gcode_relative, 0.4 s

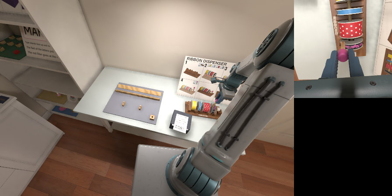R 466 -229 979, 0 0 -100, 99 -11 0, 18. Base. Camera -3 157 1568, 60 6 -80, 10 -99 0

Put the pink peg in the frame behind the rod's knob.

G91 G1 X13.6 Y-72.7 Z-9.7 A0.4 B-0.1 C0.7 S0.0
